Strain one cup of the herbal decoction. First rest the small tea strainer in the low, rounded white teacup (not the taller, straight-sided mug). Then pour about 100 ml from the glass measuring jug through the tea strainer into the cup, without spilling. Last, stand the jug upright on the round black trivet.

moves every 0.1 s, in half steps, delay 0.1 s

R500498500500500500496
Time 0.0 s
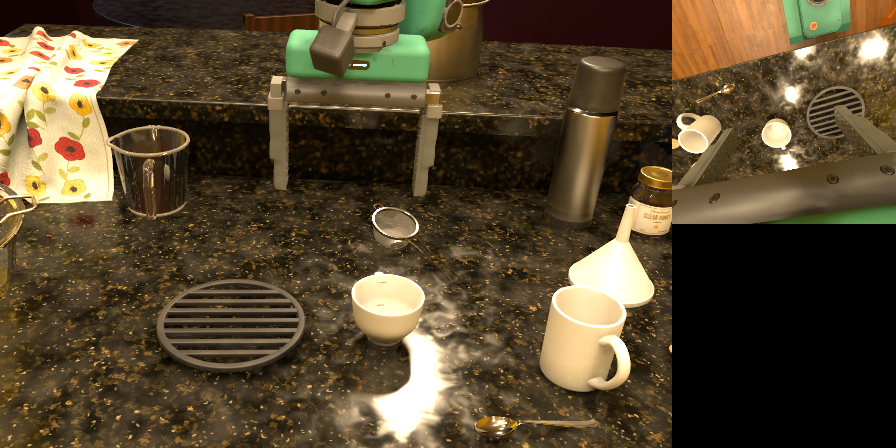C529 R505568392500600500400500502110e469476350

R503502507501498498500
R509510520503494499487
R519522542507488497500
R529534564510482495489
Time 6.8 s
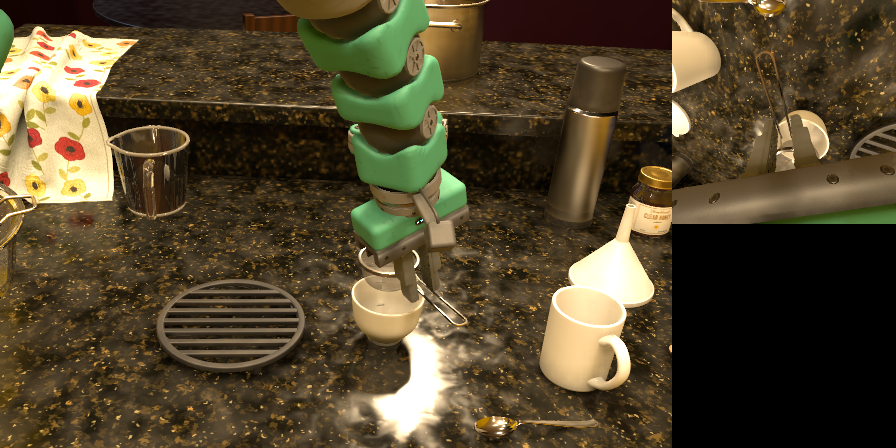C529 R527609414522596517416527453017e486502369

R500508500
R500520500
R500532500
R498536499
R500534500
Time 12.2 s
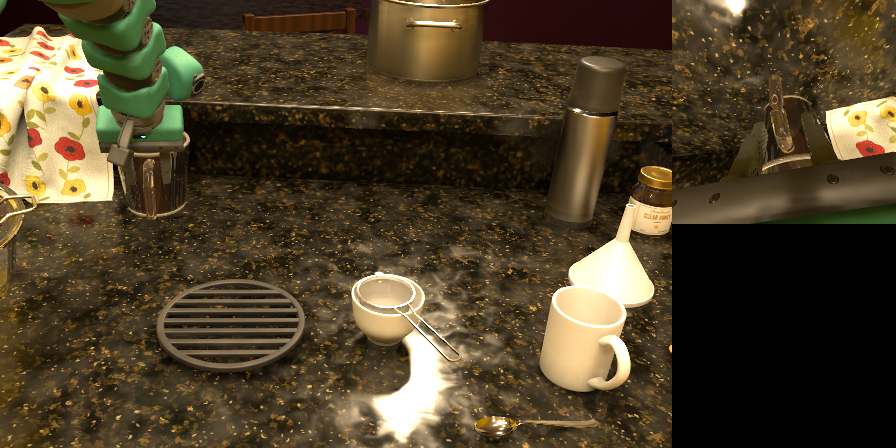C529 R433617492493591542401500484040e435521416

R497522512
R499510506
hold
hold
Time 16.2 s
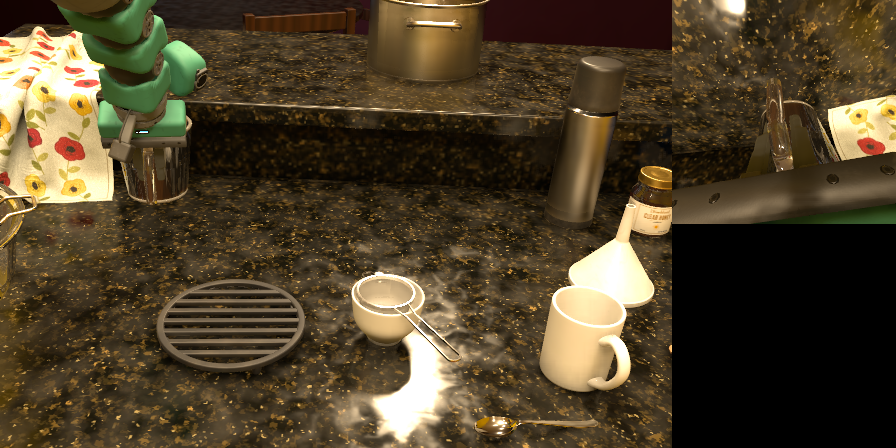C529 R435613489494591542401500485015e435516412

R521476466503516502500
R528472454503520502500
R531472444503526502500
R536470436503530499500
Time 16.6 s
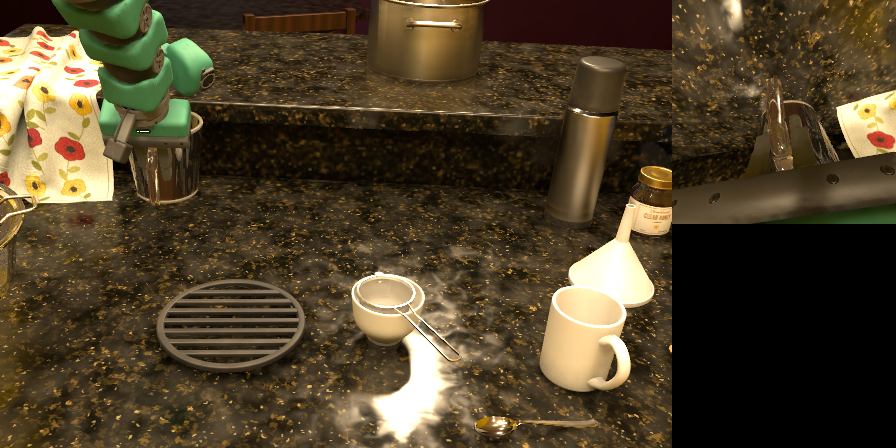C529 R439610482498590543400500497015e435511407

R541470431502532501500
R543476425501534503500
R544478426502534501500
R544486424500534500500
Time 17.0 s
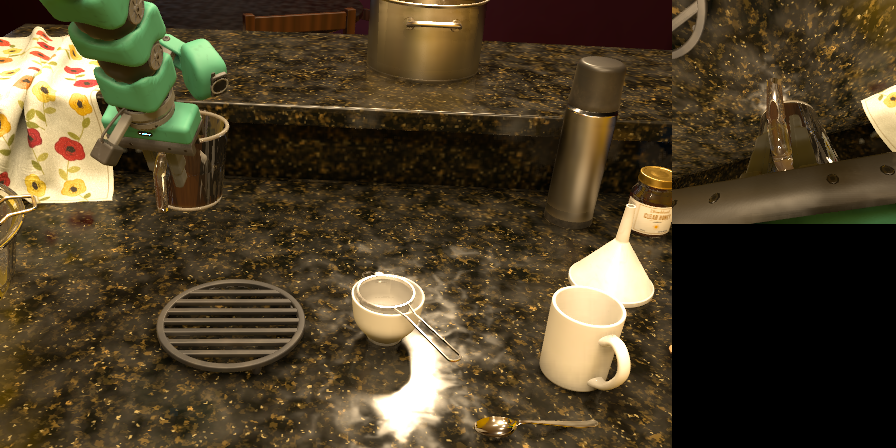C529 R448605469508590542402499521015e432504397

R544486426500536500500
R544490424499536502500
R544492424499534502500
R543490425500534500500
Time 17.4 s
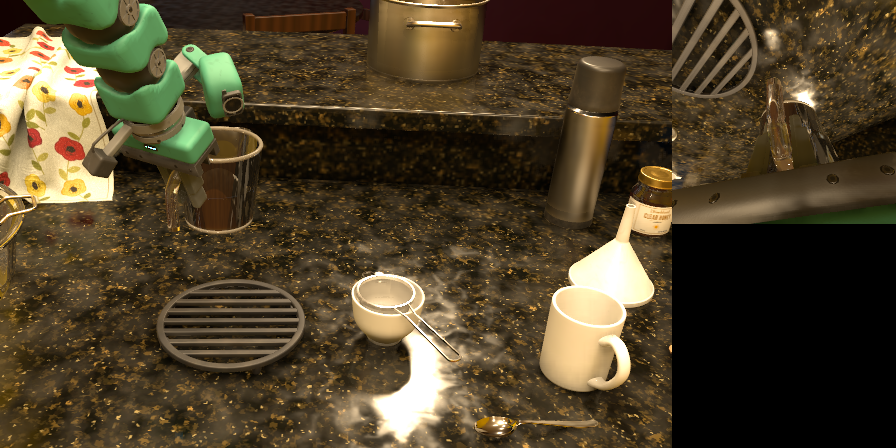C529 R457604453518591537412498547015e429500389

R542492422500534500500
R541492424500534500500
R542490427500536500500
R543492425500536500500
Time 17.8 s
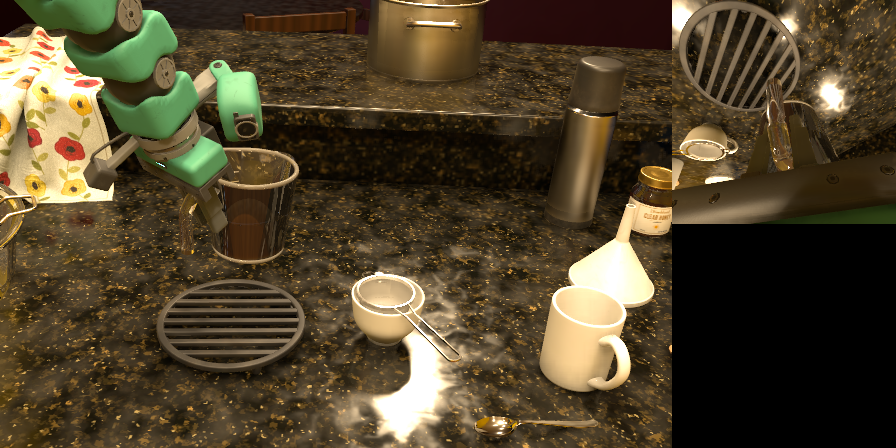C529 R466604437525592530426498568015e428498382

R541494424499534502500e487506483
R539494428498532503500e495506485
R536492436498530503500e507502488
R532490447496524507500e521496492
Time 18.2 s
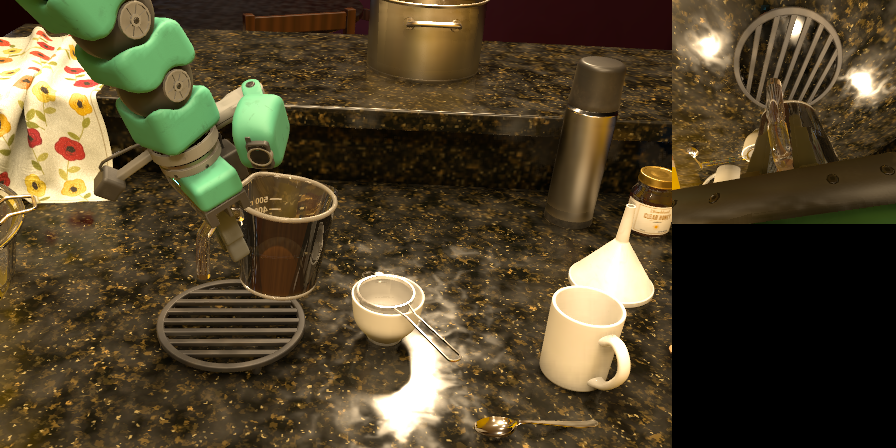C529 R476604420528594519449498586015e428498377

R524490456494518510500e530494497
R517492471492512514500e540492503
R514492485493506515500e549494508
R509492496492502516500e549496511
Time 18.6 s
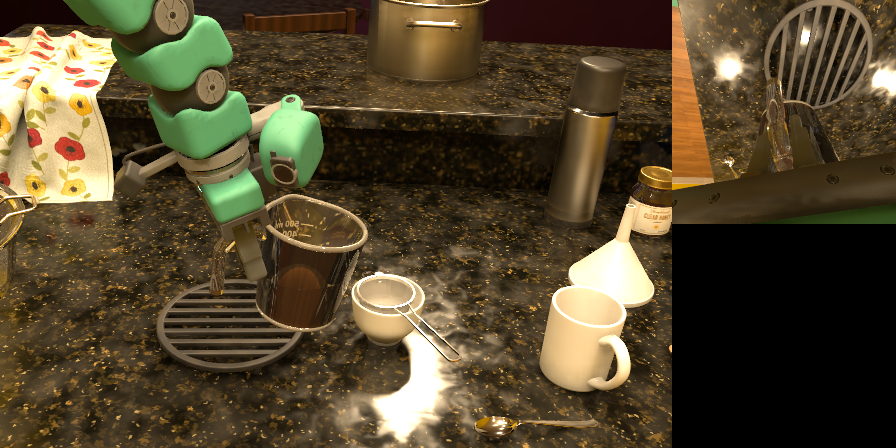C529 R481603412519598510460499592015e437496377

R507490500492500516500e548498513
R504488500494500517500e549498511
R506488501495500516500e547500512
R506492501495500513500e542502511
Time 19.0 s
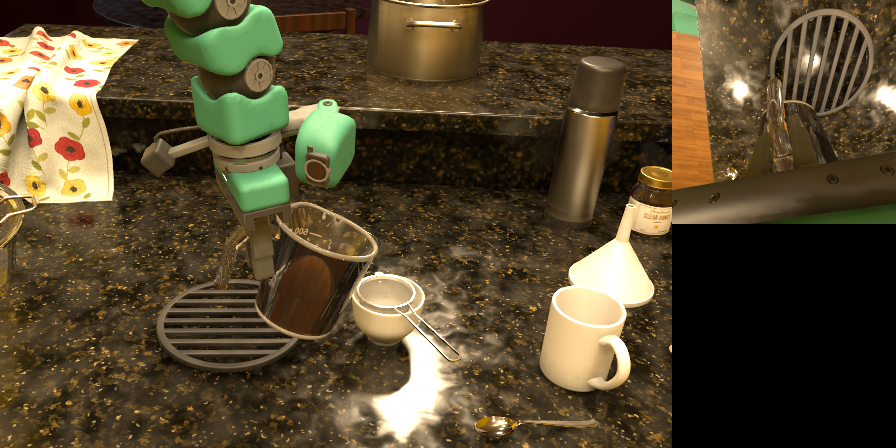C529 R482602412506600504461499592015e445495378

R503492502496500511500e536502510
R505490503499500506500e526502507
R504490498500500504500e520500502
Re510500503
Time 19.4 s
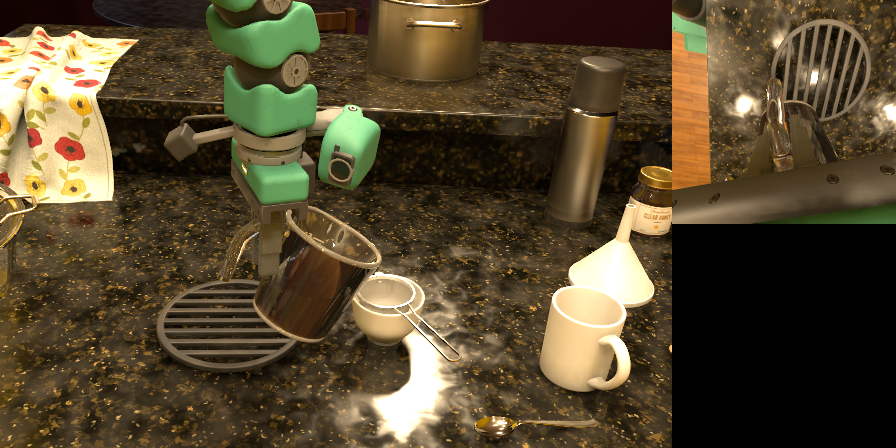C529 R484602413496600500461499592015e454496380

R501492498501500498500
hold
hold
hold
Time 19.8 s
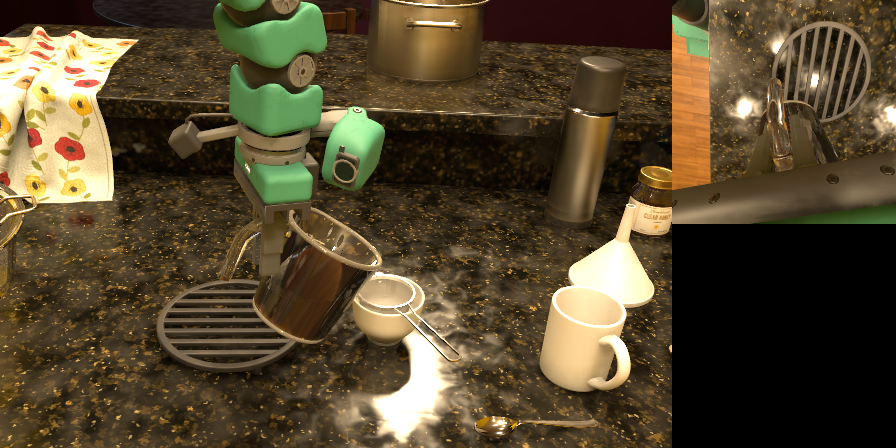C529 R484602412494600499461499592015e455496380

hold
hold
R502494501
hold
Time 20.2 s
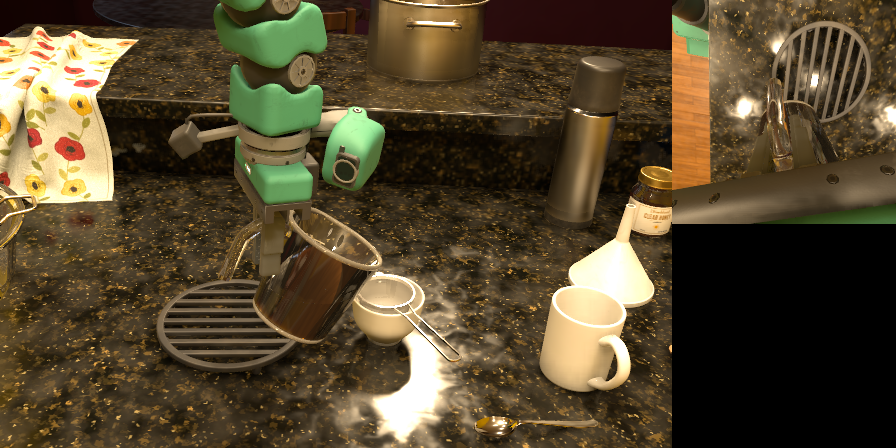C529 R484602413494600499461499592015e455496380

hold
hold
hold
hold
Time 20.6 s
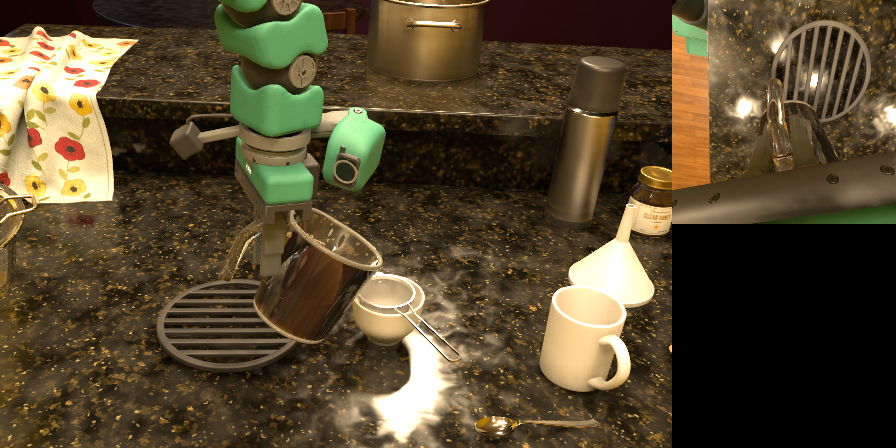C529 R484602413494600499461499592015e455496380

hold
hold
hold
hold
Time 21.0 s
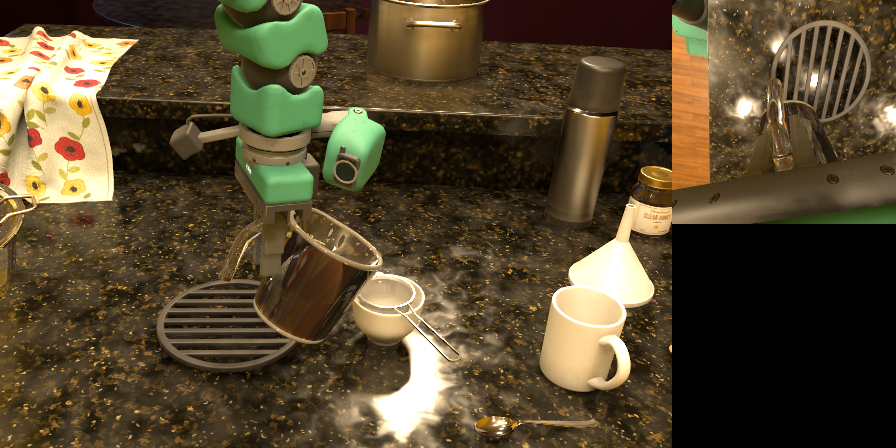C529 R484602413494600499461499592015e455496380

hold
hold
hold
hold
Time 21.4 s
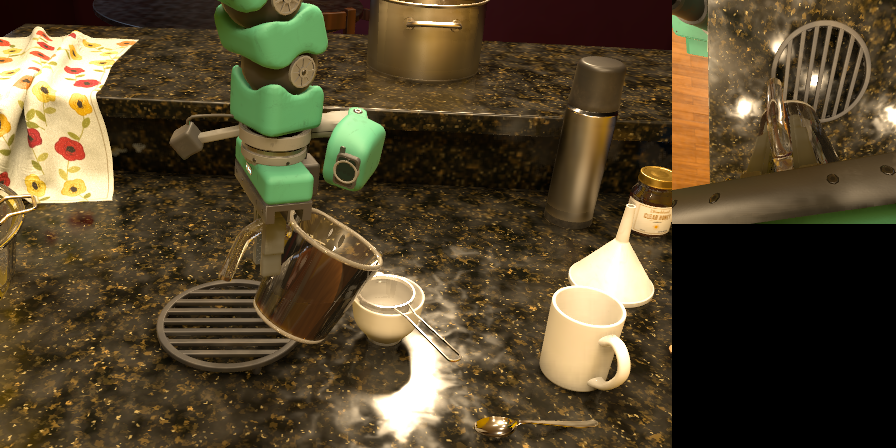C529 R484602413494600499461499592015e455496380

hold
hold
hold
hold
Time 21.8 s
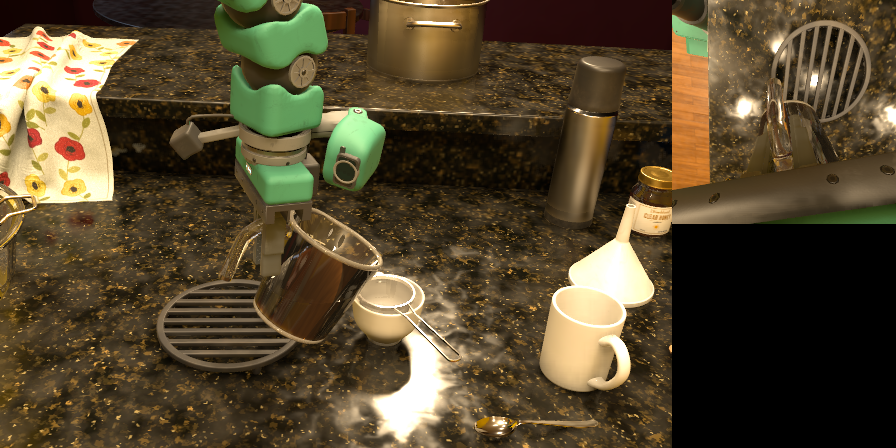C529 R484602413494600499461499592015e455496380

hold
R504488498498498499500
R504486498495498501500
R506488501494500506500
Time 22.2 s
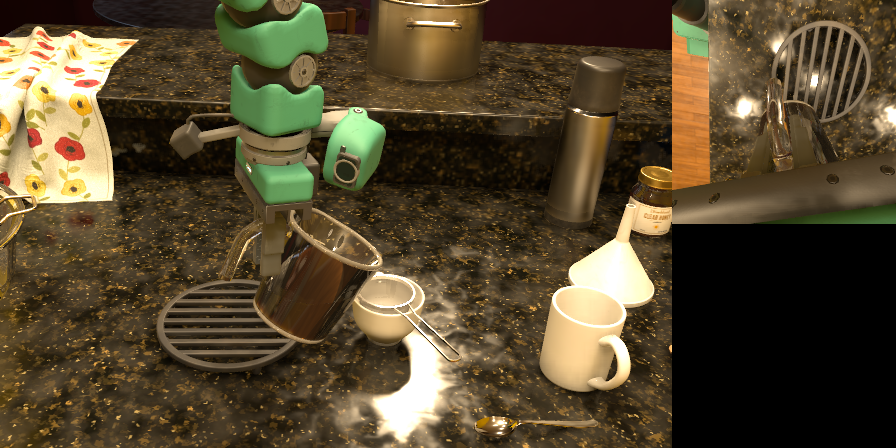C529 R484602413494600497461500592015e456496381

R506490501496500511500
R511488502496500514500
R511484502495500516500
R510484503493500515500
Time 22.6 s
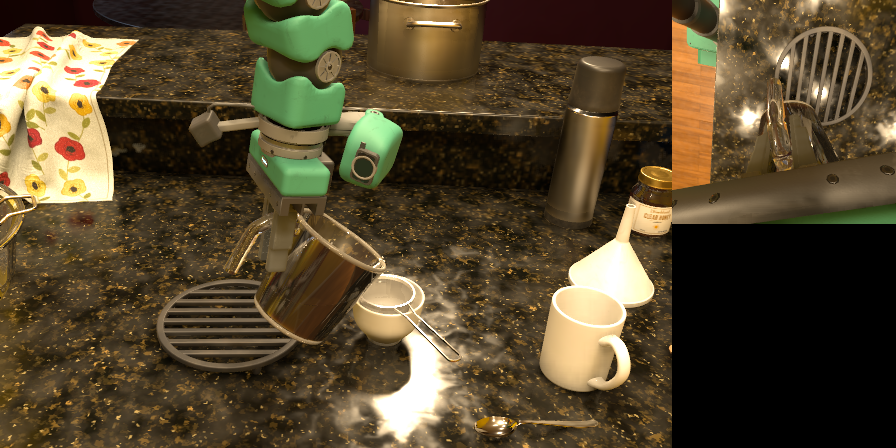C529 R485600413483598492460500592015e465498383

R508490502495502513500
R507490504497502510500
R505488499498500508500
R505488499499500506500
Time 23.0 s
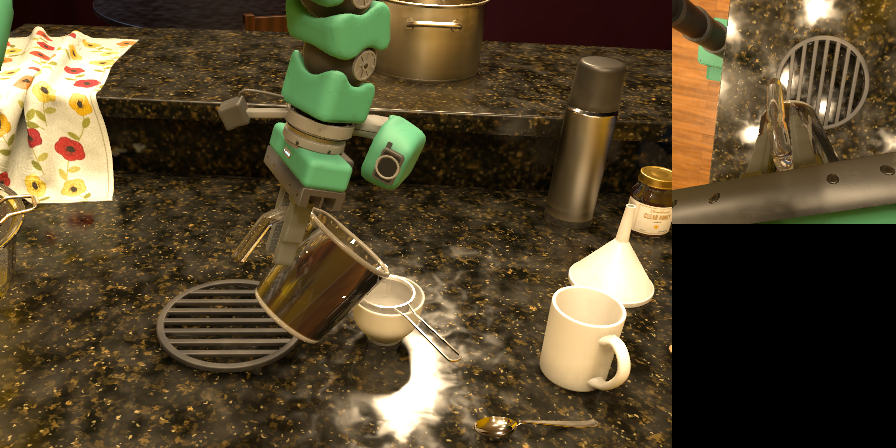C529 R487599414473595488461501592015e473500384

R506490501500500504500
R503490502498500503500
hold
R501492498499500502500
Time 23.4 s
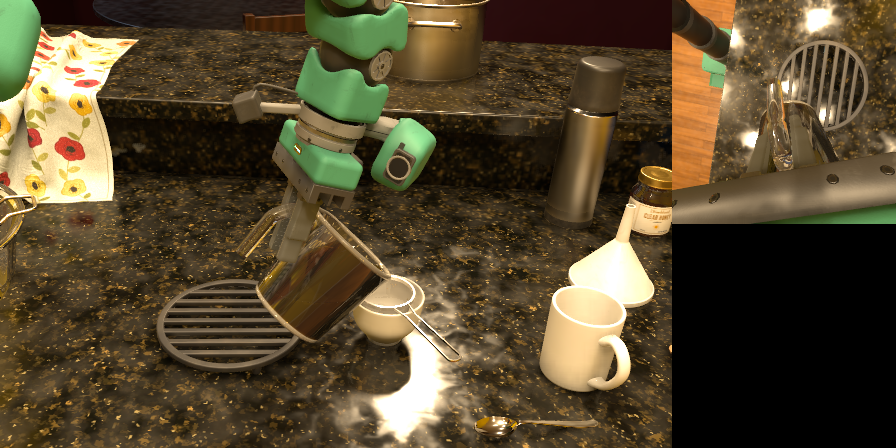C529 R488599414469594486461501592015e476501385

R501490498
R503490499499500502500
R502490501
R503492499499500502500
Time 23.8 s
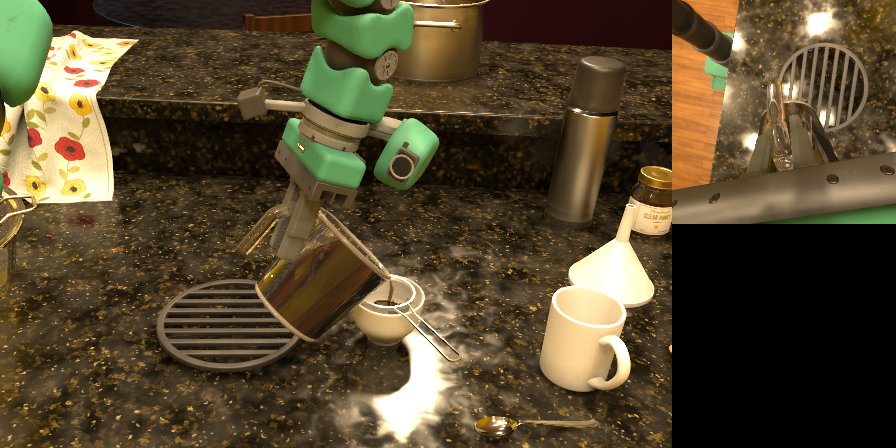C529 R488598414467593485461501592015e478502385

R501490498
R503490499499500502500
hold
R502490501499500502500
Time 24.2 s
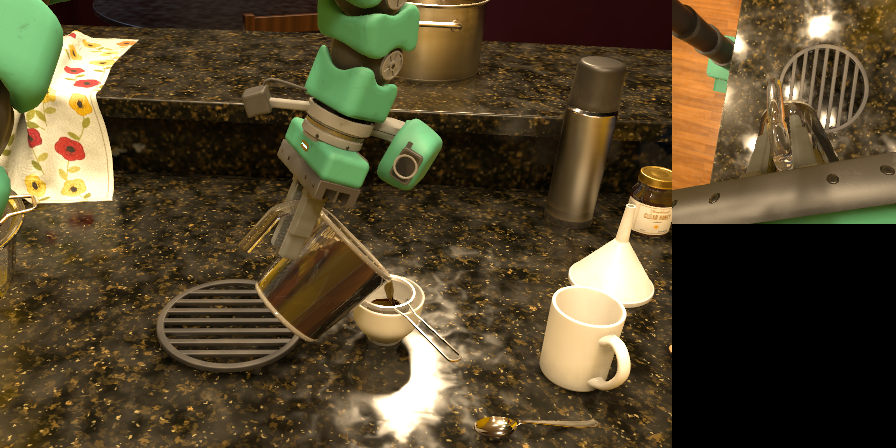C529 R488598414465592484461501592015e479502385

hold
R503490499500500500500
R503490499499500502500
hold
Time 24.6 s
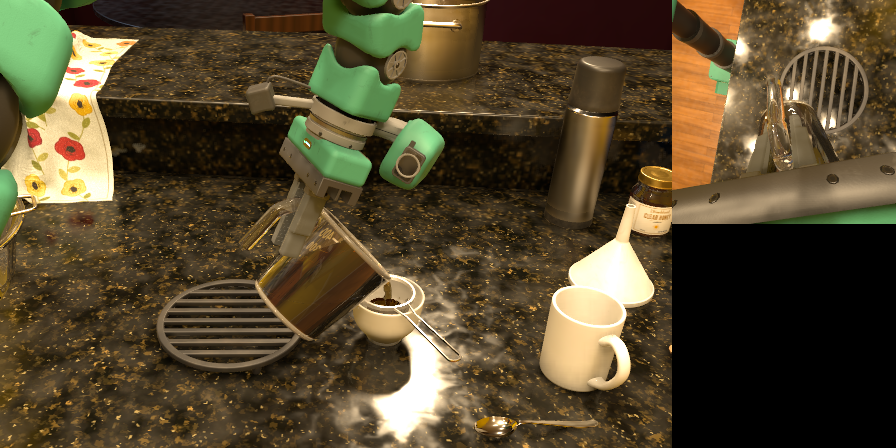C529 R488597414464592483461502592015e481503386

R504492500499500502500
hold
R503492499499500502500
R499490497499500502500
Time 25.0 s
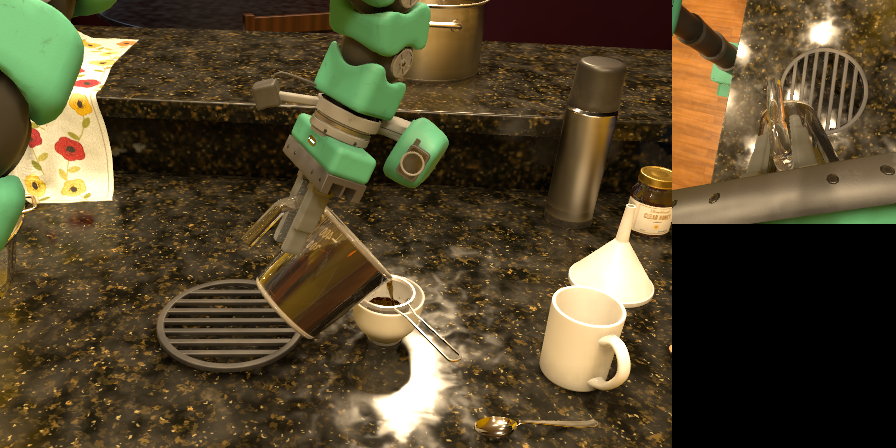C529 R489597415462591482460502592015e483504386

R501490498499502502500
R501492498501502503500
R503492499501500503500
R503490499499500502500
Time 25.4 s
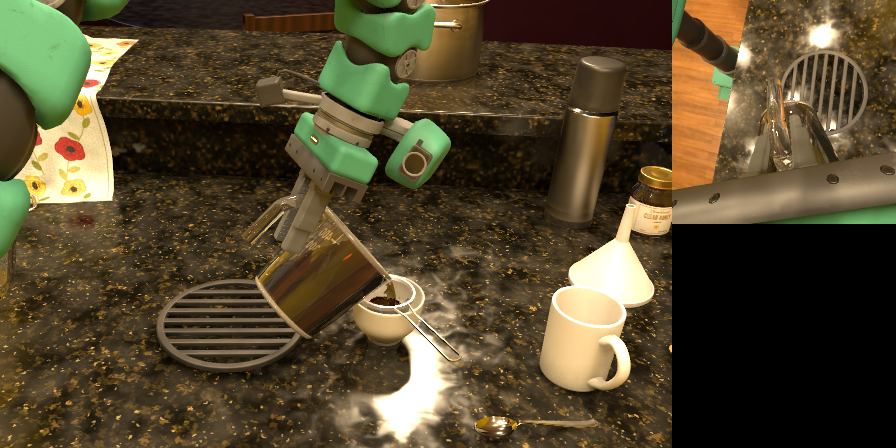C529 R489596415460590481461502592015e484504386

R502490501499500502500
R502490501499500502500
R504490500499500502500
hold
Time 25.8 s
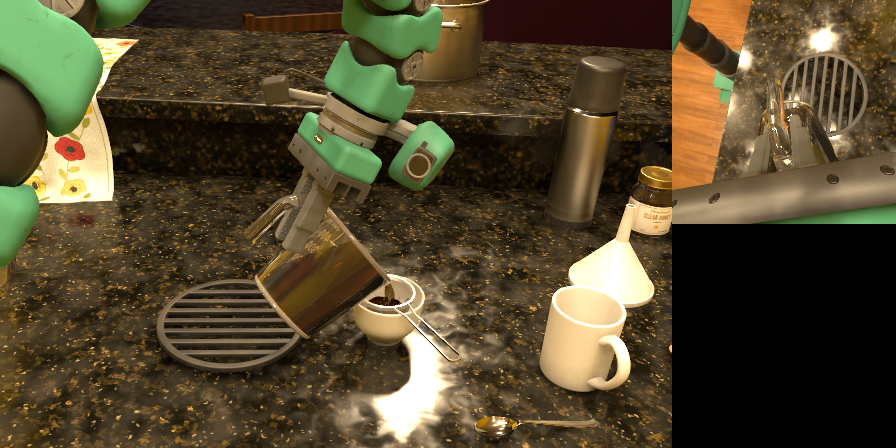C529 R489596415458588480461502592015e486505387

R503490499501500503500
hold
hold
hold
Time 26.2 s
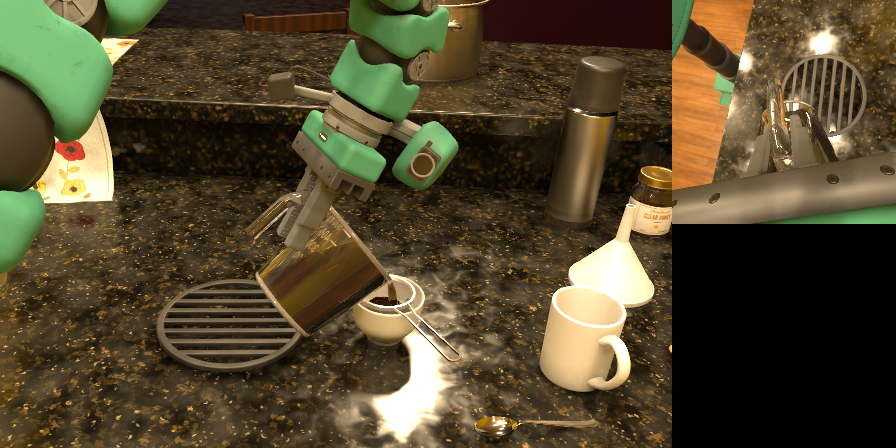C529 R490596415456587480461502592015e488506386

hold
hold
hold
R500494500
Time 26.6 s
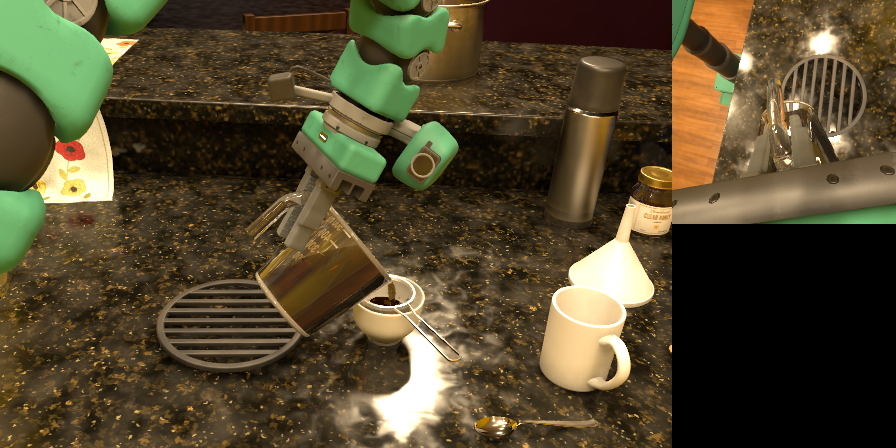C529 R489596415456587480461502592015e488506386

R498496499504500498500
R497500498504500493500
R495502497504500489500
R495504497508500484500
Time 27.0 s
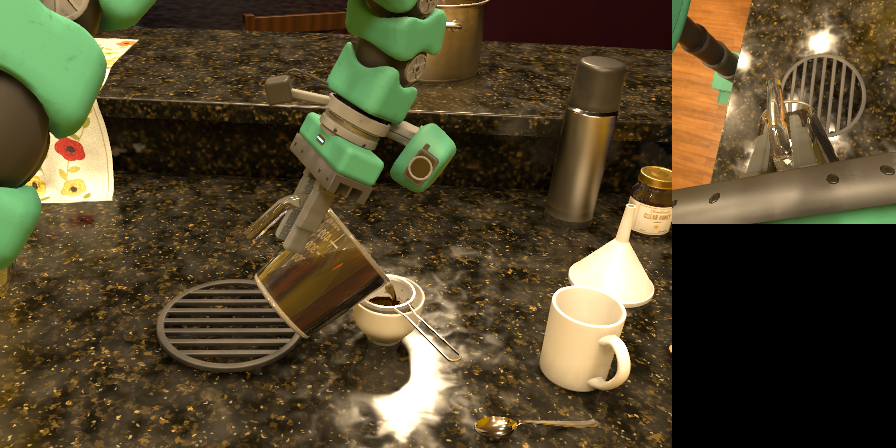C529 R489596415458589481461501592015e486505386

R491506492508500479500
R490506494510500476500
R487506495511498474500
R488504493510498471500
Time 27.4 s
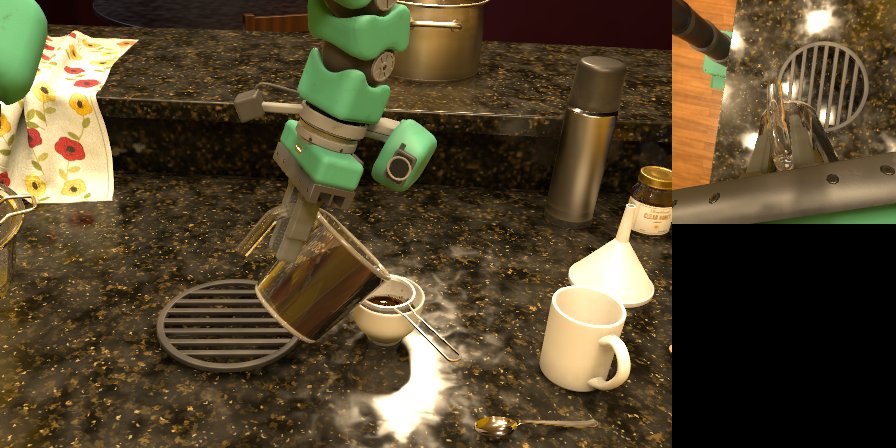C529 R487599414471595487461501592015e475501384

R487502490510500471500
R488498493512500472500
R486500492510500471500
R485498493511500469500
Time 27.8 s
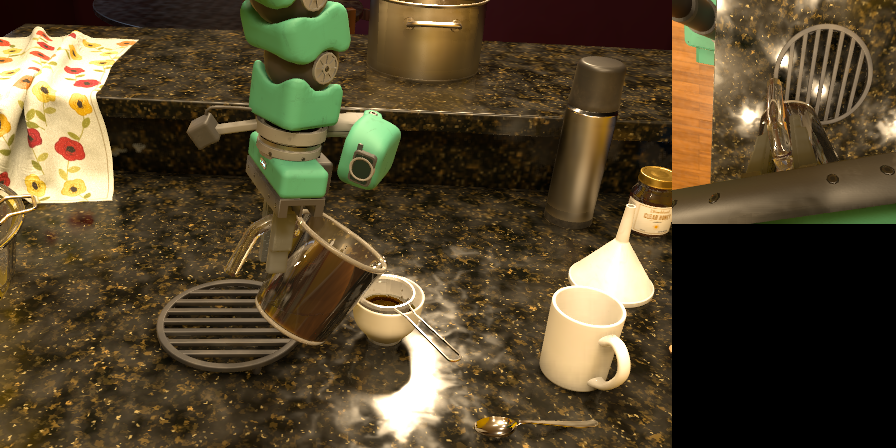C529 R485602413490599495461500592015e459497382

R487498495512498468500
R488496493511498469500
R483494497513496471500
R473500502512492472500
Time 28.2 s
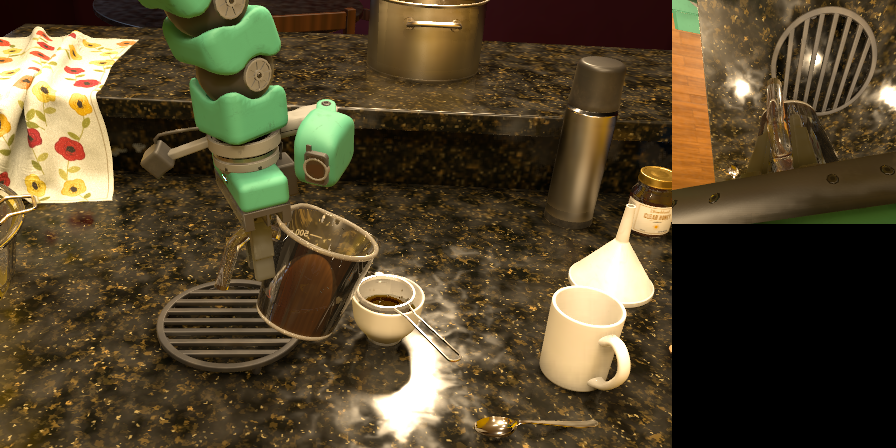C529 R482603412515599505461501592015e438496377

R462502510512488472500
R449506519513484475500
R442510523511480478500
R437516523508482484500
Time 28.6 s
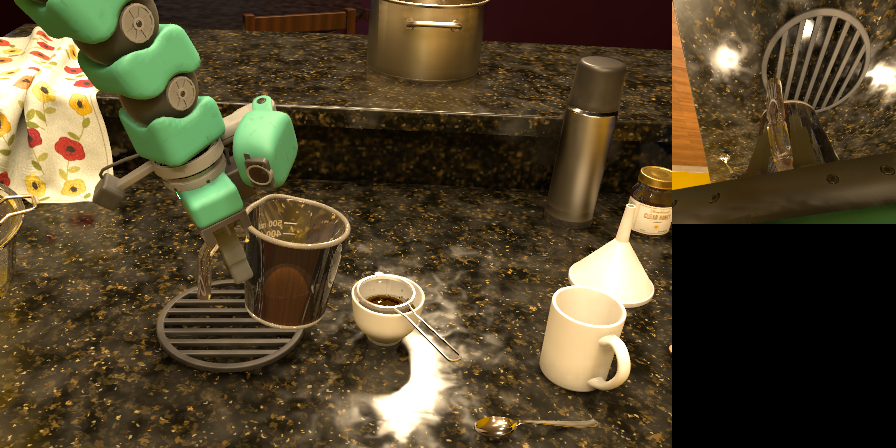C529 R473606414531593517452500588015e421500375

R443522522506488490500
R456522515503494495500
R467516508
R480506507502498497500
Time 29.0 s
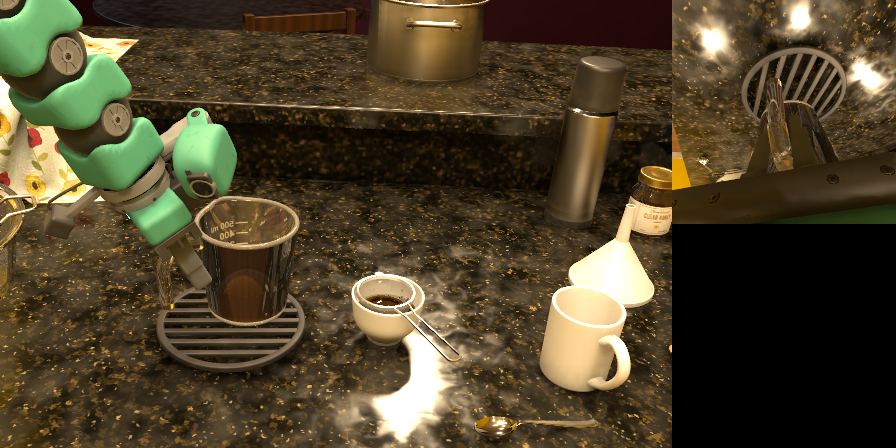C529 R463611419535591522445501584015e413504377

R490502501
hold
R498494499
hold
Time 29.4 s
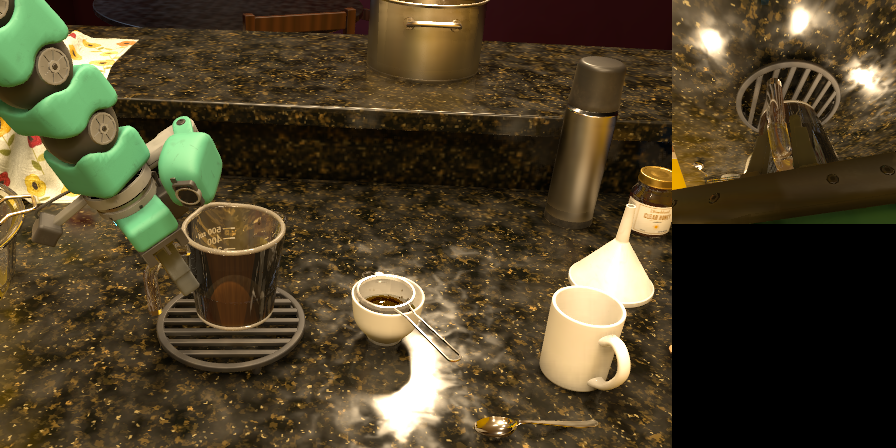C529 R460613420535591522445501583015e411505378

hold
hold
hold
R501492498503500495500
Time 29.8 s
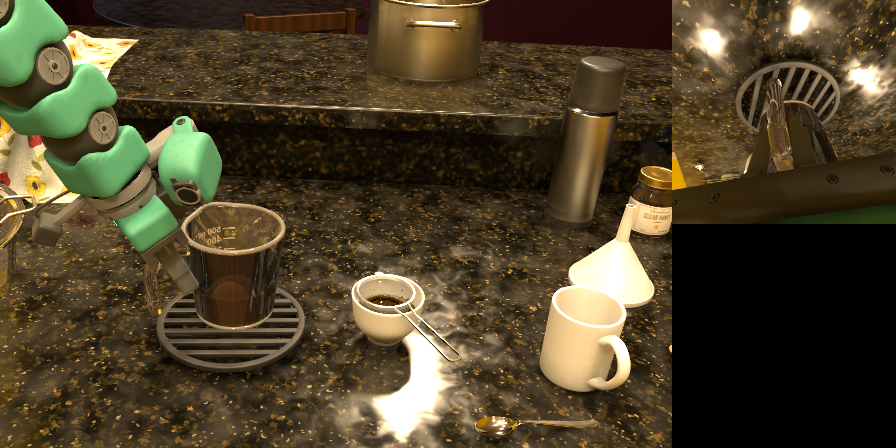C529 R460613420535591522445501583015e411505378

hold
hold
hold
hold
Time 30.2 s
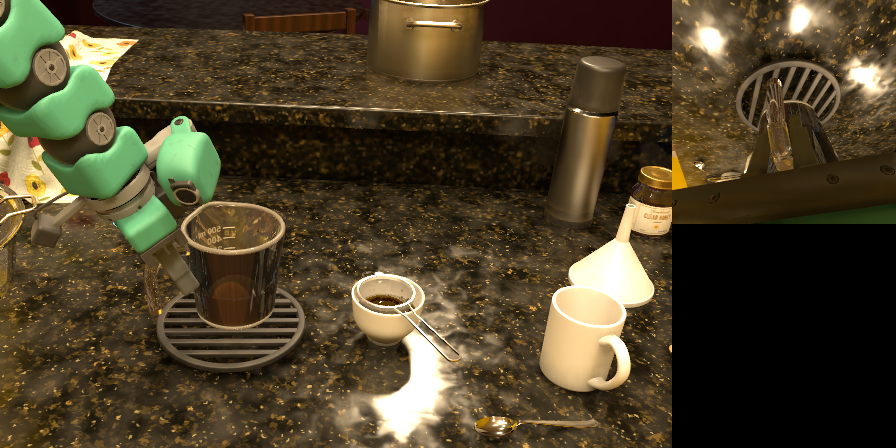C529 R460613420536591522445501583015e410506378

hold
hold
R498494499
hold
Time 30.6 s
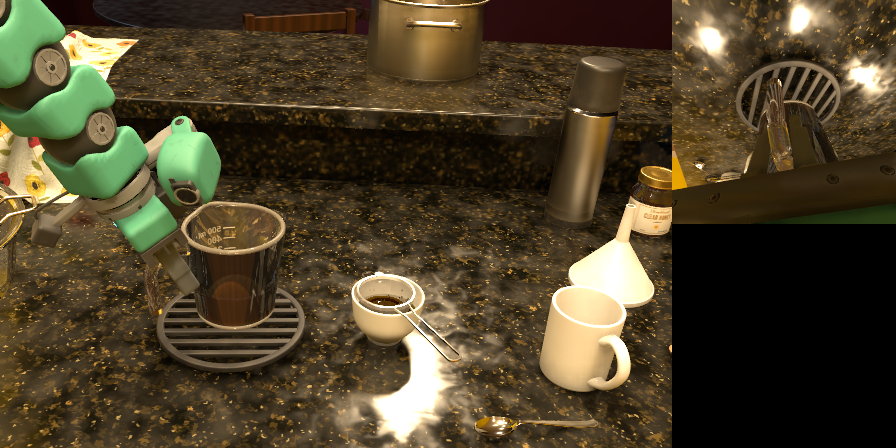C529 R460613420536591522445501583015e410506378

hold
hold
hold
hold
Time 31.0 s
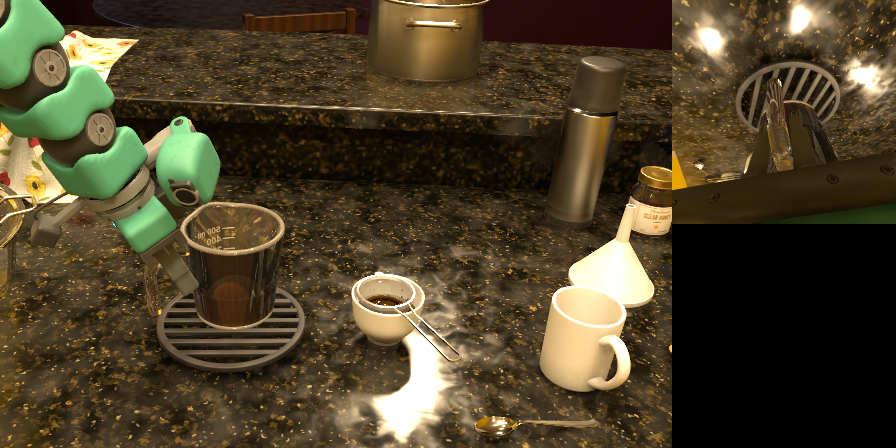C529 R460613420536591522445501583015e410506378

hold
hold
hold
hold
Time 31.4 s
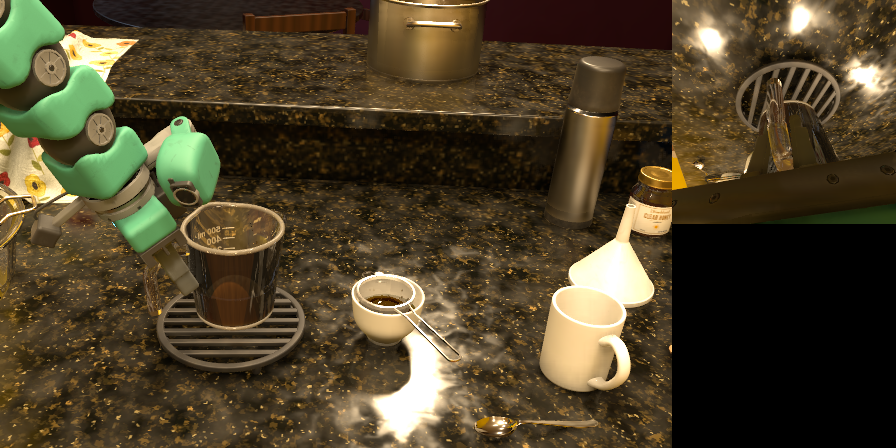C529 R460613420536591522445501583015e410506378

hold
hold
hold
R501496498
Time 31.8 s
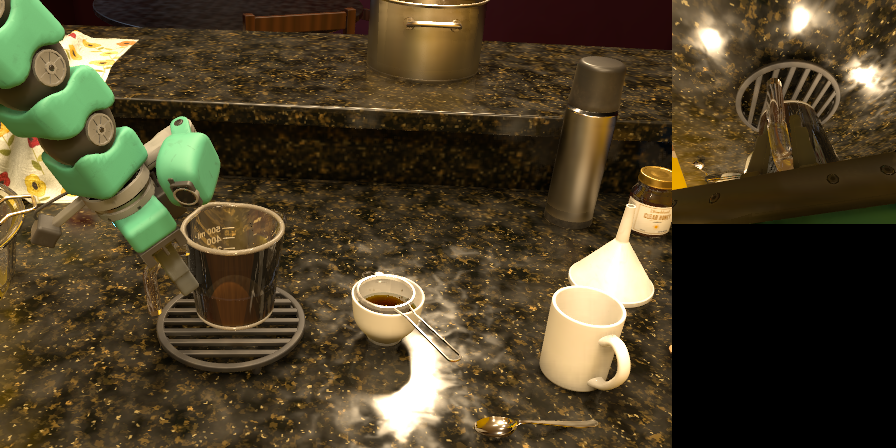C529 R460613420536591522445501583015e410506378

R501504498504500498500
R500512500
R498516499
R500512500502500497500
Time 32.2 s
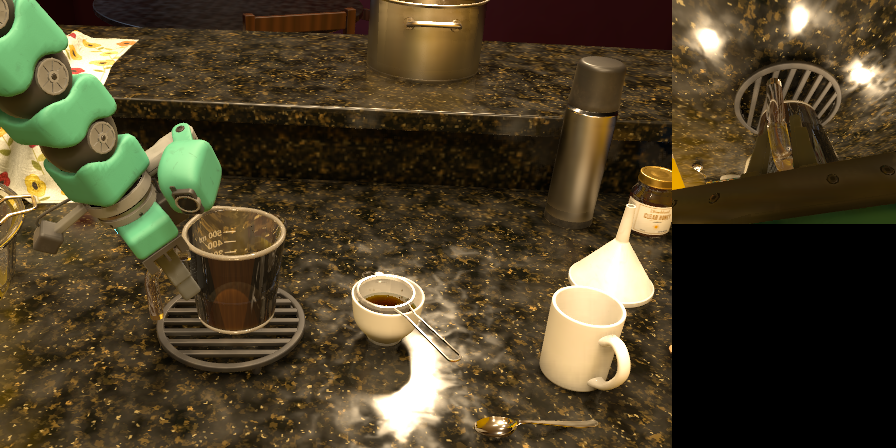C529 R460616420535591523445500583015e411508380

R500506500
hold
R500502500
hold
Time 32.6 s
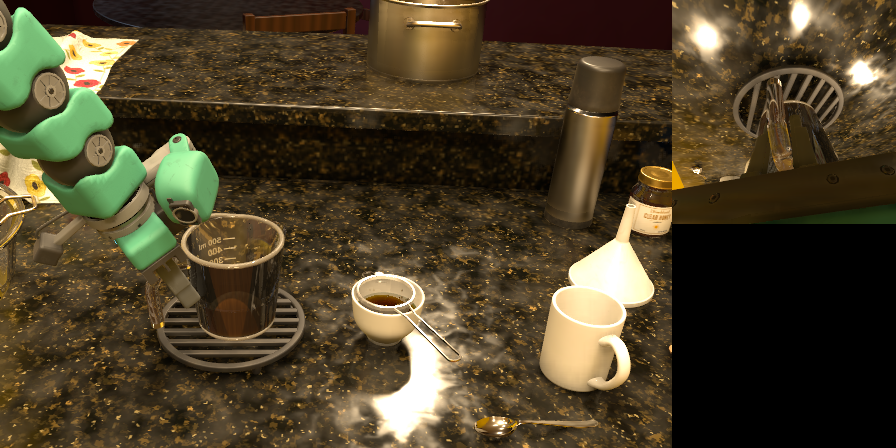C529 R460617420537590524445501583015e410509380

hold
R500494500502500497500
hold
hold
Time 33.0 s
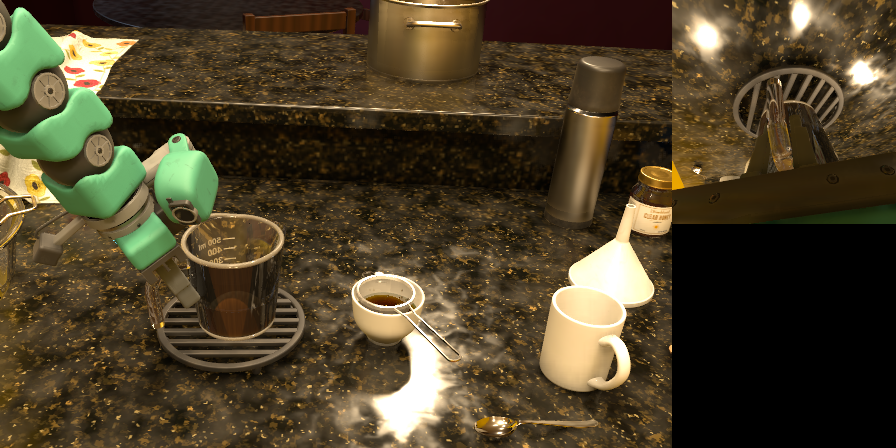C529 R460617420538589524444501583015e410509380

hold
R498494499
hold
hold
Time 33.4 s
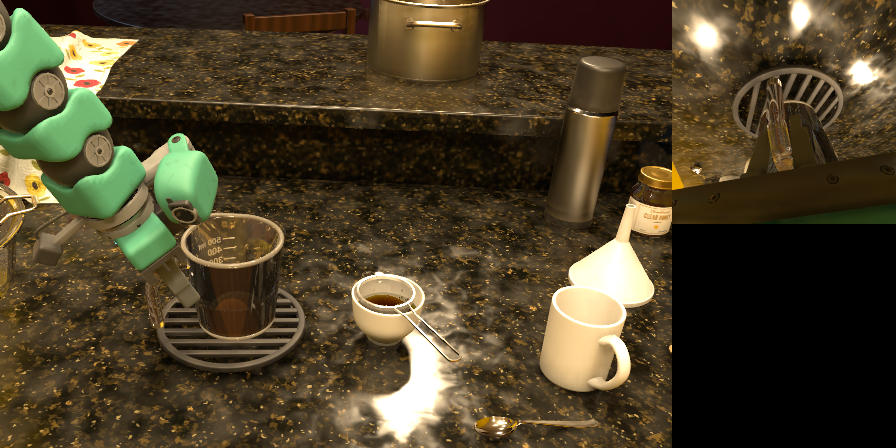C529 R460617420537590524445500583015e410509380

hold
hold
R501498498500500500525
hold
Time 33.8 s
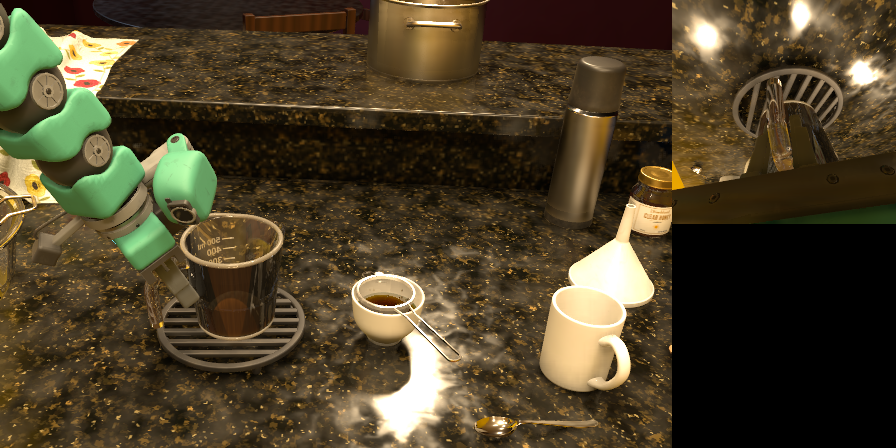C529 R460617420537590524445501583015e409509380

hold
hold
R498494499499500502500
R496486495
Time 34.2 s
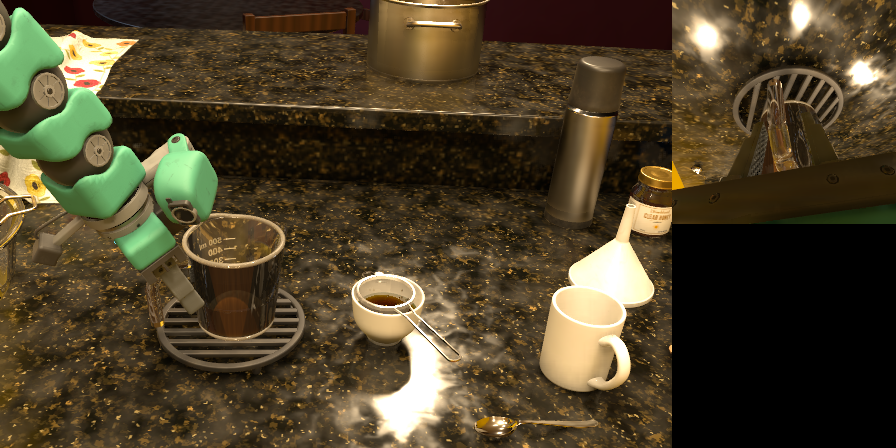C529 R460617420537590524445501583040e410508380

R489470491
R479448485
R474434482499502502500
R472426481
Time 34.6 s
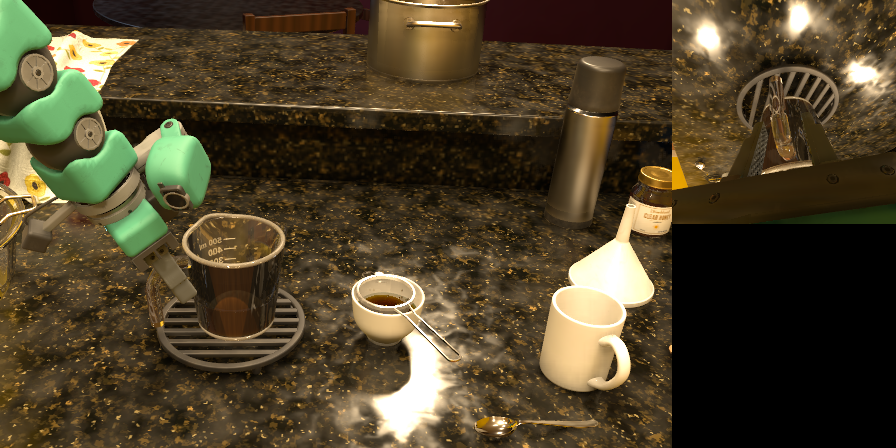C529 R458611418536590524444500583040e407505375

R475422483
R482420487500500500500
R489428491
R492450493
